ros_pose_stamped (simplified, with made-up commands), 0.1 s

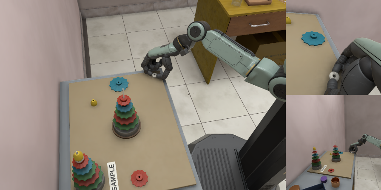R 459 -173 9, 17 33 -93, 89 -47 0, 6, tips 22 37 128, 24 71 130, 8 53 86, -13 49 77. Camera 519 529 782, -1 -62 -79, -100 2 0
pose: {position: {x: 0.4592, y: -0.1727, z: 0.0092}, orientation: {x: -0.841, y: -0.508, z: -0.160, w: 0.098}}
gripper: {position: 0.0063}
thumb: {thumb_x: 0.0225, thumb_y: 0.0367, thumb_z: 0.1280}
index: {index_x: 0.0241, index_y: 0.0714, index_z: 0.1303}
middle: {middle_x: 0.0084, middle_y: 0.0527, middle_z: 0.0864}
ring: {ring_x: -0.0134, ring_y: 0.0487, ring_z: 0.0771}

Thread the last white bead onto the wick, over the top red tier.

pose: {position: {x: 0.4593, y: -0.1730, z: 0.0090}, orientation: {x: -0.841, y: -0.508, z: -0.160, w: 0.098}}
gripper: {position: 0.0000}
thumb: {thumb_x: 0.0235, thumb_y: 0.0497, thumb_z: 0.1230}
index: {index_x: 0.0261, index_y: 0.0584, index_z: 0.1243}
middle: {middle_x: 0.0084, middle_y: 0.0527, middle_z: 0.0824}
ring: {ring_x: -0.0134, ring_y: 0.0487, ring_z: 0.0741}
